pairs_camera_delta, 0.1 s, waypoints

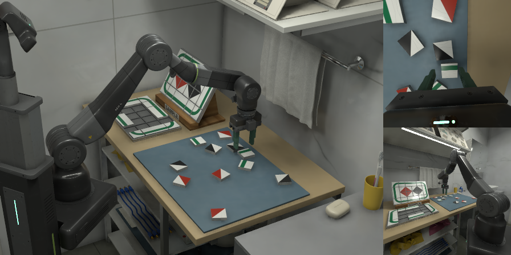R 193 58 2232, -2 87 50, 87 -23 43, 58. Base. Camera 1215, 2 -87 -50

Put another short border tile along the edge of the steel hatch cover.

position x=+11 y=+16 z=+2 rotation rx=+0.0 ry=+2.1 rz=+0.7 | base forward=+0 left=-1 turn_left=+0.0
